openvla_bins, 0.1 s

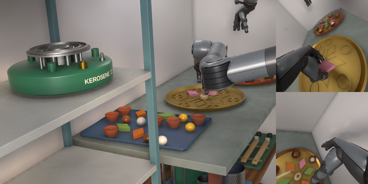R 537 -325 2088, 7 96 27, -18 -25 95, 96, tips 17 -13 122, 29 106 123, 6 107 125, -18 107 121. L 294 -11 1721, 6 96 28, -16 29 -94, 35, tips 17 -20 124, 26 -71 125, 6 -72 124, -13 -42 60. Base. Camera 568, -7 -96 -29

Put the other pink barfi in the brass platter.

128 128 128 128 128 128 255 128 128 128 128 128 128 128 128 128 128 128 128 137 130 133 128 141 131 53 128 128 128 128 128 128 128 128 128 128 128 128 128 128 128
